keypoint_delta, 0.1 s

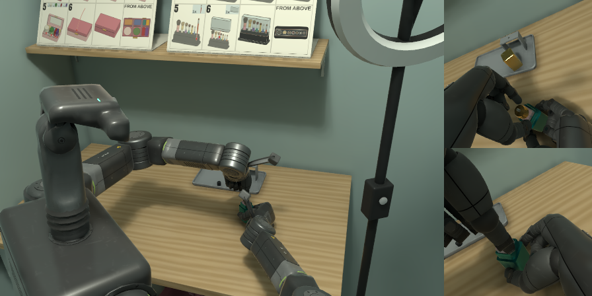R 36 787 990, -51 50 70, 81 0 59, 16, tips 15 26 124, 15 69 125, 7 45 63, -10 43 55, -22 42 51. L 34 732 993, 9 100 0, 4 0 -100, 16, tips 15 -25 125, 15 -68 125, 7 -44 74, -10 -40 66, -21 -39 60. Base. Camera 1616, -2 49 87, 100 5 0

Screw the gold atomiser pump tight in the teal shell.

R500501500513500508488500491t500520494i503478493m500499500r500500500l500500500 L511499499481501508479501494t500494500i500505500m500500500r500500499l500500500 B500500500
